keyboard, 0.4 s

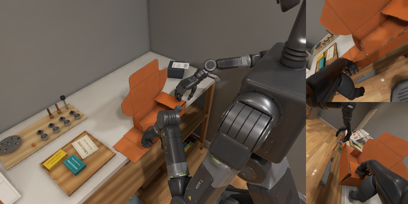R 142 735 892, -29 95 -12, -84 -31 -45, 54, tips 15 13 124, 21 81 125, 4 81 125, -12 81 122, -27 83 109. L -16 754 594, 14 98 -11, 80 -17 -57, 48, tips 14 -15 124, 21 -78 125, 4 -78 125, -13 -79 122, -28 -81 109. Base. Camera 1639, -3 64 76, 100 5 0

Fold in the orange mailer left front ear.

L> a11 r1 w42 i1 q15 j3 z4 thumb 1 2 0 index 1 -2 0 middle 0 -1 0 ring 0 -2 0 little 1 -1 0
